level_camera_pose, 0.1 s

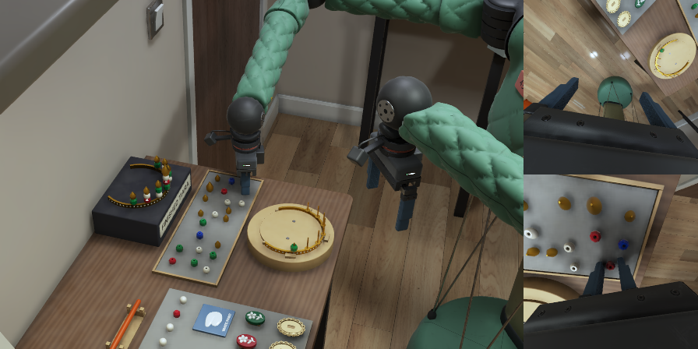R -11 1128 1395, 0 100 0, -8 0 100, 25. L 246 827 985, 0 100 0, -31 0 95, 110. Base. Camera 1948, 2 62 79, 100 -3 0
R497782599500600500492500600025 L562707496500600500469500595110 B500500500

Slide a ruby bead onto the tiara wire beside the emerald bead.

R497782599500600500492500600022
